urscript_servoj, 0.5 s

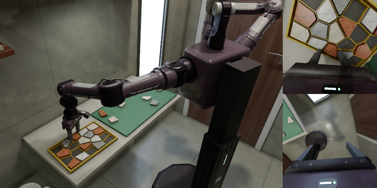R joints 7 133 6 123 -74 43 128, 355 -364 313, 0 0 -100, 0 -100 0, 110. L joints 87 90 -105 75 -72 5 114, 344 627 36, 0 0 -100, -62 78 0, 58. Torso joints 752. Base. Camera -572 862 908, 67 -48 -56, -56 -82 3
servoj([0.1294, 2.3216, 0.1006, 2.1397, -1.3002, 0.7461, 2.2356]) # right
rq_move(0) # right
servoj([1.5102, 1.5745, -1.8310, 1.3038, -1.2619, 0.0836, 1.9818]) # left
rq_move(120) # left
set_torso([0.752])
set_base([0.000, 0.000, 0.0000])

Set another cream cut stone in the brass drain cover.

servoj([0.1284, 2.3217, 0.1003, 2.1387, -1.2999, 0.7459, 2.2349]) # right
servoj([1.5288, 1.5825, -1.7708, 1.4618, -1.3323, 0.0284, 2.0448]) # left
rq_move(109) # left
set_base([0.000, 0.000, -0.0001])
